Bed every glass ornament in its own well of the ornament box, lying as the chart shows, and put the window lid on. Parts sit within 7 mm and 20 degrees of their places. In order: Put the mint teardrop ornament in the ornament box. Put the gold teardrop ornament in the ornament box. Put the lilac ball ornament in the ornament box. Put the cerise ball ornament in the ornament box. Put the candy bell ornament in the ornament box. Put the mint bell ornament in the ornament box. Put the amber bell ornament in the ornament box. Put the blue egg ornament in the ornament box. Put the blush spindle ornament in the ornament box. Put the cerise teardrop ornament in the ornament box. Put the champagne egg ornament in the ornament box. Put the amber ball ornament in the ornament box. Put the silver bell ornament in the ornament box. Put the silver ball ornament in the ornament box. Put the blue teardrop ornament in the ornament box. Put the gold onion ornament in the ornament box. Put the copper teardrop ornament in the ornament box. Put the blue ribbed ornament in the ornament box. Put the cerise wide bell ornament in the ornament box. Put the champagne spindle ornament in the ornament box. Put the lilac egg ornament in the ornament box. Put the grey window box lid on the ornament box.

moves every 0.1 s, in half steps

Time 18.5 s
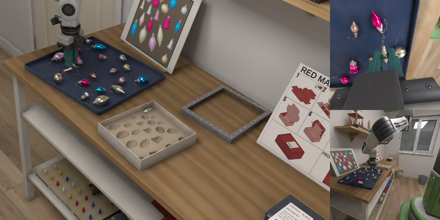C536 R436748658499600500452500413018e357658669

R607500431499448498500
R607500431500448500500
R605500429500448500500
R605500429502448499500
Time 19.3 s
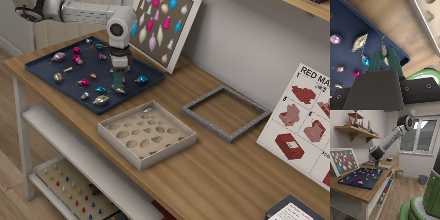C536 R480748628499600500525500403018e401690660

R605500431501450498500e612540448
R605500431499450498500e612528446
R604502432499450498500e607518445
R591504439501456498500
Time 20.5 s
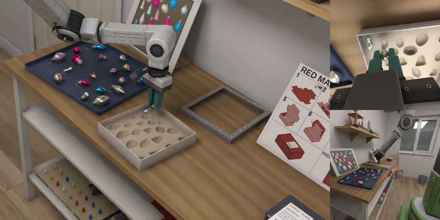C536 R511751607500600500570500428018e435698641

hold
hold
R501512502500498500500
R501528502
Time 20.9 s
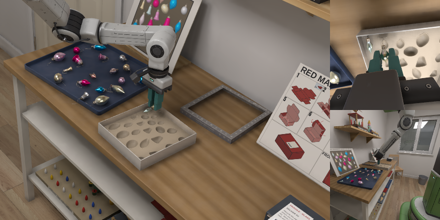C536 R511753608500600500570500429018e435698641

R498542501
R498548499
R499540498
R500524500500500500510
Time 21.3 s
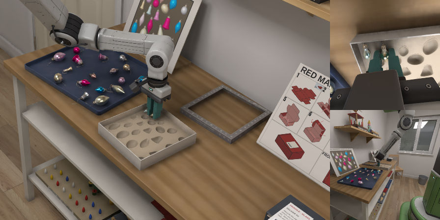C536 R511761608500600500570500429018e434700638

R500510500500500500504
hold
hold
hold
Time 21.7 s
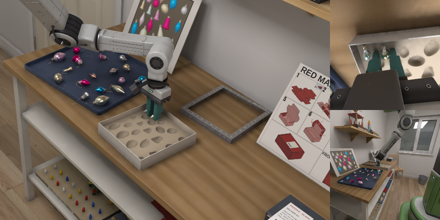C536 R511762608500600500570500429022e434701638

hold
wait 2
R500460500e506488515
R499422502500498500500e507482525
R489420520500490500500e494486524
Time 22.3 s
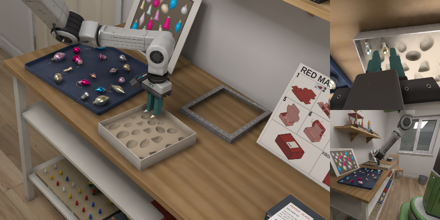C536 R511754608500600500571500429022e434699641

R475444538500478500511e472498520
R459468569500464500500e445508519
R447484592500452500500e427516514
R439494602500446500500e419518508
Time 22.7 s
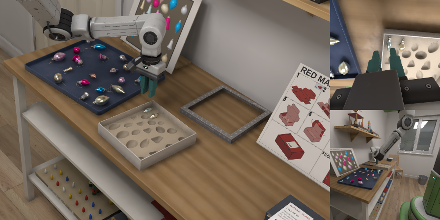C536 R503746621500600500586500448022e424700644

R438496604501444502500e422516503
R438500604501444502500e429514499
R440500604500446500500e435510497
R439506602500446500500
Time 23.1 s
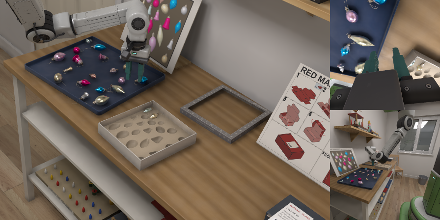C536 R490746643500600500599500486033e408703644

R442512597501450502500
R455528577501460502500
R469540552502472499500
R485540527500486500500
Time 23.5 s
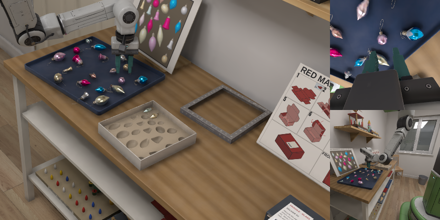C536 R481751660500600500599500516033e400705641

R494530508
R500514500
R500504500502500499500
hold
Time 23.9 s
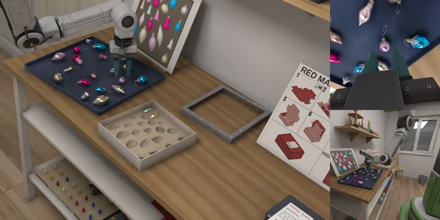C536 R480756661500600500598500518033e400706640

hold
hold
R501510496500502500500e499498504
R501522496500504500500
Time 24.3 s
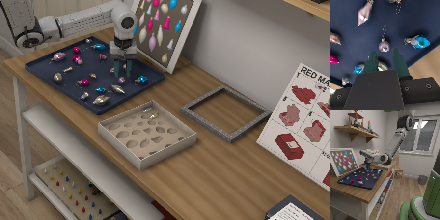C536 R480757660500600500598500517033e400706640

R499530496
R499532498500502500497
R500528500500500500496
R500518500
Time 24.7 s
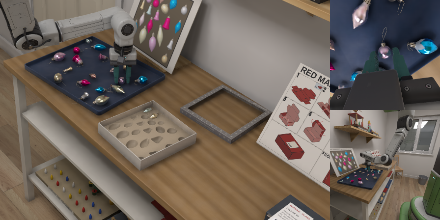C536 R480763660500600500599500516033e400707638

R499508498
hold
R500500500500500500497
hold
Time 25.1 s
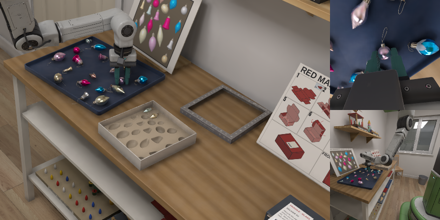C536 R480764660500600500599500516026e400707638

R500498500500500500497
hold
hold
R500500500500500500496
R500500500500500500508
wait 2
R500468500
R501438498500502500500
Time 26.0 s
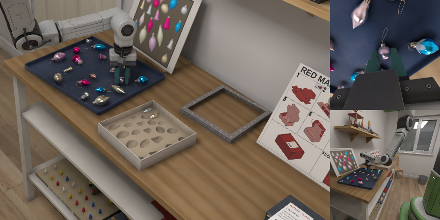C536 R480762660500600500599500516026e400707638

R506426484500508500500
R515432463501518502500e513486525
R532452427501536502500e524488520
R544474396500552500500e536492511
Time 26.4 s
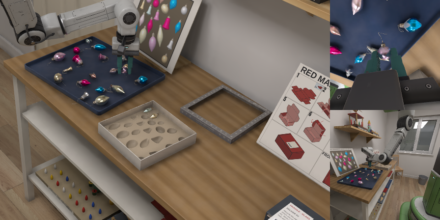C536 R484748652500600500600500502026e402705643

R549490378498560501500e547496504
R551496376498560501500e556496501
R552500373498560501500e565494496
R551500378499560498500e571490495
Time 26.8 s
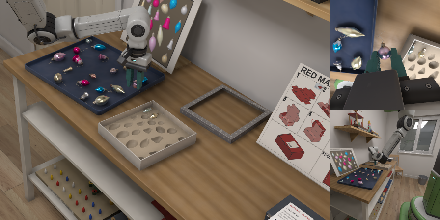C536 R494747626499600500592501460026e414703643

R545504392499554498500e566490492
R537508409499544498500e559492490
R525512439500530500500
R514514467500516500500
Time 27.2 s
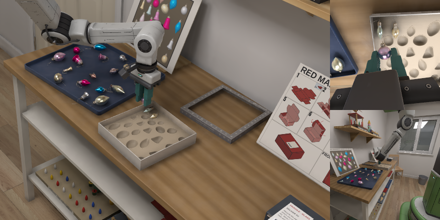C536 R502748607500600501574501432026e427701641

R505510488498506501500
hold
R500498500499500498500
hold
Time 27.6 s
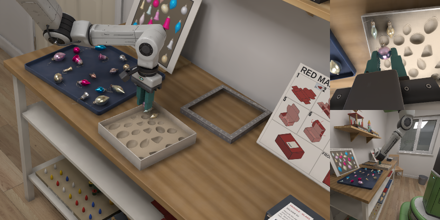C536 R502750605500600500572500430026e427702640

hold
hold
hold
hold
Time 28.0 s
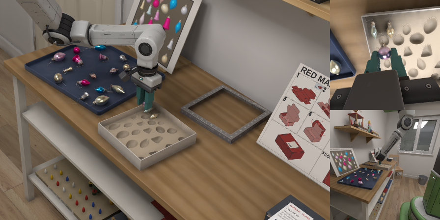C536 R502750605500600500572500430026e427702640

R498514501
R498532501
R499548498
R499552498
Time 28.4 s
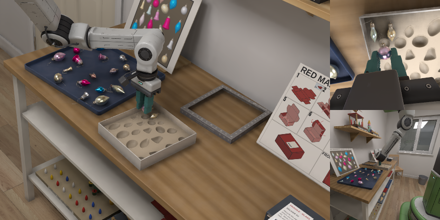C536 R502756605500600500572500430026e426703639

R498542501
R499526502500500500510
R500512500500500500504
hold
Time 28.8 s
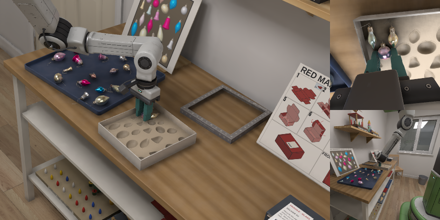C536 R502762606500600500572500430026e425704637

hold
hold
hold
R500500500
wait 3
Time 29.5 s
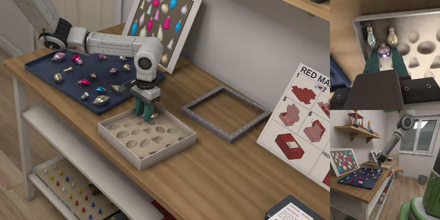C536 R502762605500600500572500430030e425704637

R500460500
R497424503e510484522
R485422521500496500500e496484530
R469442546500492500506e471490529
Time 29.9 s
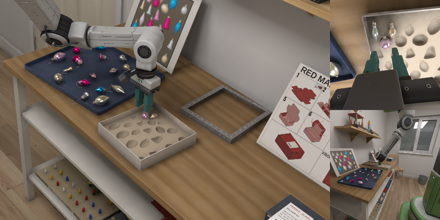C536 R501751607500600500572500431030e425702640

R448466575500486500500e437498528
R432482598501482502500e412498528
R424494608501480502500e404496527
R423498611500480500500e403492525
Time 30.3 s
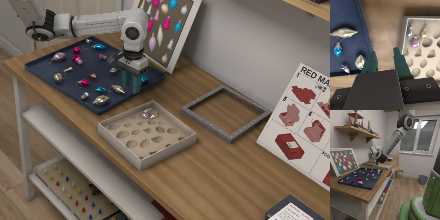C536 R488746626500600500580500440036e409702646

R422500609500480500500
R422500609501480502500
R424500608501480502500
R425500610501482502500
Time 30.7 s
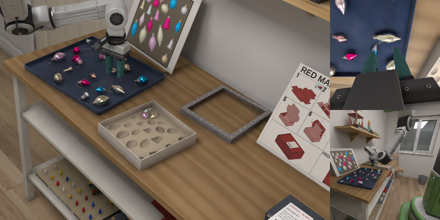C536 R472746649500600500588500452036e390699649

R423500611500482500500e430476511
R422500609500480500500e436474509
R424498608500480500500e444476507
R424498608501480502500e454476507
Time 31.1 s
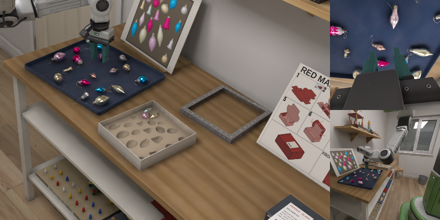C536 R456746672500600500594500465036e376694651

R424500608501480502500e461476509
R425500610500480500500e466476512
R424502608500480500500e472476512
R426508606502482499500e481476514
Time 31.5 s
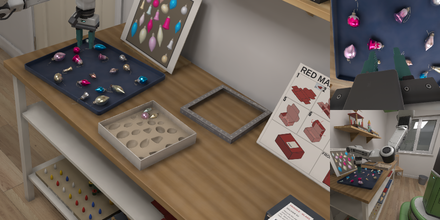C536 R440746695500600499598500479036e369689653

R439524587502484499500e491484511
R456540564500488500500
R476542534
R493534510502498501500
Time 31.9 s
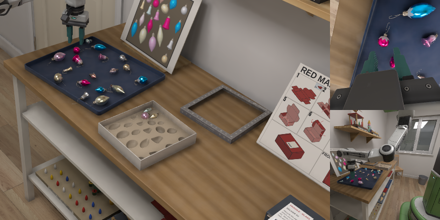C536 R431753710500600499599500487036e368687655

R500518500
hold
R500500500
hold
hold
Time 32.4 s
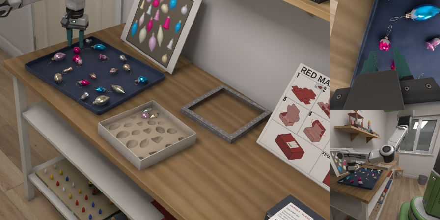C536 R430756710500600500599500488036e369688655

R500510500
R499520498500498500500
R499528498
R500530500500500500497
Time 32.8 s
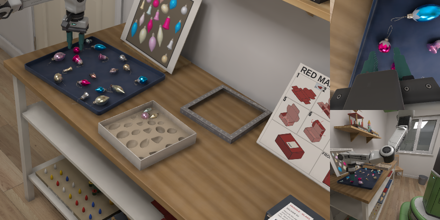C536 R430759709500600500599500489036e370689654

R500526500500500500496
R502518499
hold
hold
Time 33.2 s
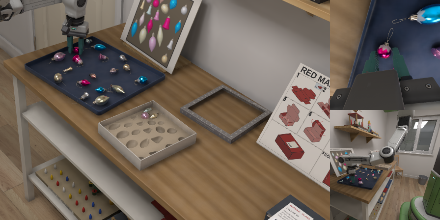C536 R431763709500600500599500489032e371691653

R500498500500500500497
hold
R500500500500500500497
hold
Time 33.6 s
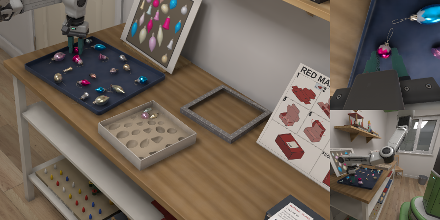C536 R431763709500600500599500489028e371691653

hold
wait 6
R498470501
R499440498
R509426487e480480510
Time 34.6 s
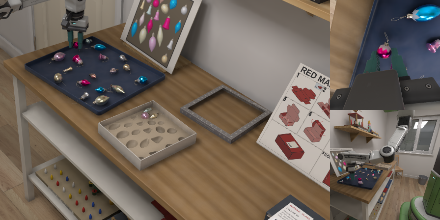C536 R431755709500600500599500489028e370689654

R522434469499502498500
R542452441500506500500
R561472413498508501500
R573488397498508501500e520524484
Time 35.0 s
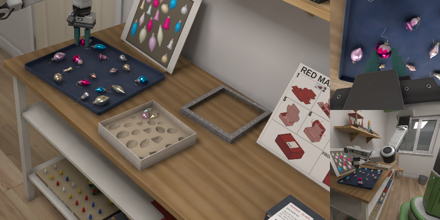C536 R441747695500600500599500484028e369690653

R573496395500508500500e525524485
R573500395500508500500e532526487
R574500394498508501500e540528487
R574500394498508501500e546526487
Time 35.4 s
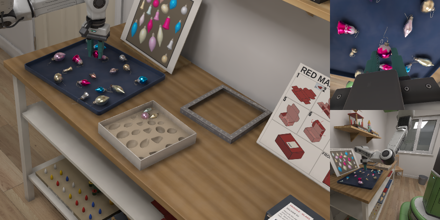C536 R456746673500600500598500479028e375695650

R574500394500510500500e551526488
R573500395500510500500e557526488
R573500395500508500500e563524487
R574500394499508498500e569520487
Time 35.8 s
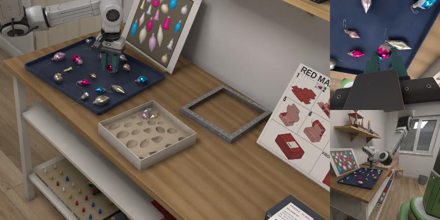C536 R471746650500600500596500473028e387700647

R574500394498508499500e574506504
R573500397500508500500e581502507
R573498397500510500500e585506491
R574498394499510498500e589512475
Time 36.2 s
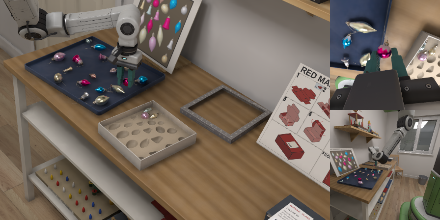C536 R487746628500600500594500466028e404702646

R572500393499508498500e591510470
R573500395499508498500e593504468
R571500397499508498500e593498468
R564504410499508498500
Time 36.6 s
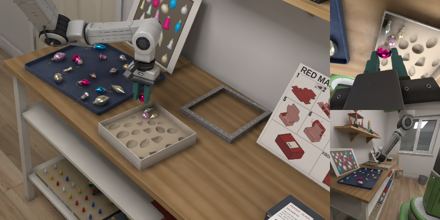C536 R501747606500600500592500461028e424703640

R552508427499506498500
R535512453
R518514476500502500500
R508510492
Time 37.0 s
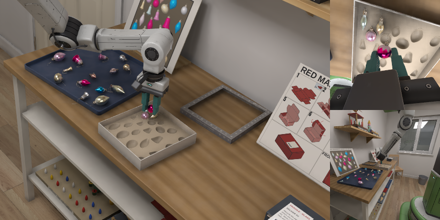C536 R508749597500600500591500458028e434702635

hold
R500500500499500498500
hold
hold
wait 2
